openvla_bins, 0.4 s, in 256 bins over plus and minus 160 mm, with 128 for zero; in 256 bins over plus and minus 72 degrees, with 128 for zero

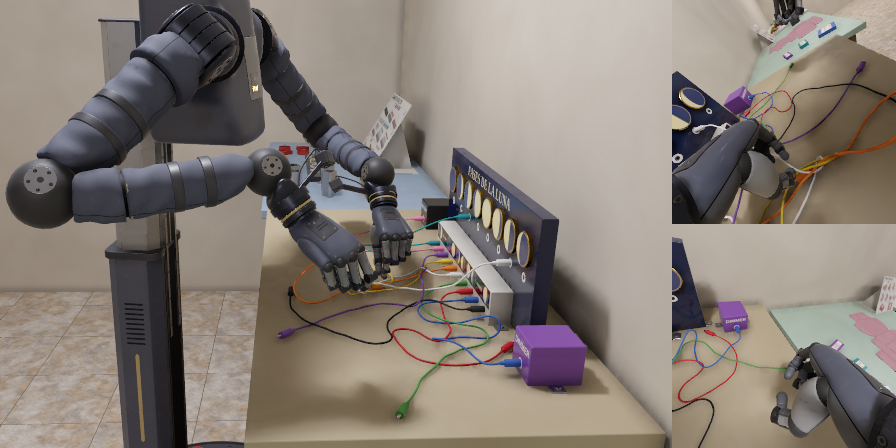R 24 99 1054, 22 83 51, 72 22 -66, 10, tips 17 29 107, 18 65 107, 7 43 74, -10 40 66, -21 39 59. L 96 99 1413, -7 98 16, -31 -18 94, 5, tips 16 -33 123, 16 -62 124, 7 -44 73, -10 -40 65, -22 -40 58. Base. Camera 558, 2 -96 -30

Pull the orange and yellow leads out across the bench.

128 128 128 128 128 128 26 128 128 128 128 128 128 128 128 128 128 128 128 128 128 128 127 143 138 128 126 128 31 127 136 130 127 120 130 128 128 130 128 128 131 128 128 130 128 128 128
